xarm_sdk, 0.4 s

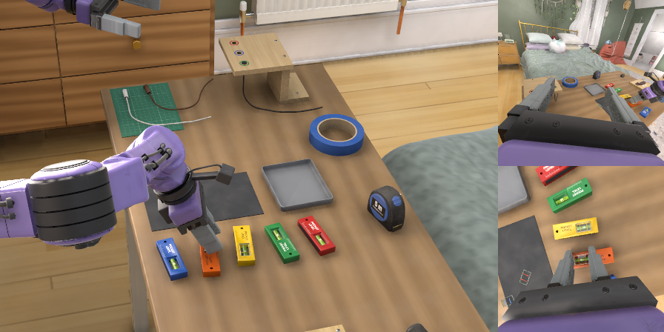R 532 -141 34, 43 -6 -90, -14 -99 0, 29. L 497 282 241, 85 -52 -10, -53 -85 -5, 94. Camera 282 -1146 1038, 23 74 -63, 96 -27 4
right.set_servo_cartesian([532.3, -140.7, 34.2, 179.9, -25.9, -8.1])
right.set_gripper_position(266)
left.set_servo_cartesian([496.7, 281.8, 240.8, -154.9, -83.7, -56.8])
left.set_gripper_position(850)

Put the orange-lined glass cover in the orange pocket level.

right.set_servo_cartesian([531.6, -140.1, 32.1, 179.9, -25.8, -8.2])
right.set_gripper_position(243)
left.set_servo_cartesian([496.7, 282.1, 240.8, -154.8, -83.7, -56.9])
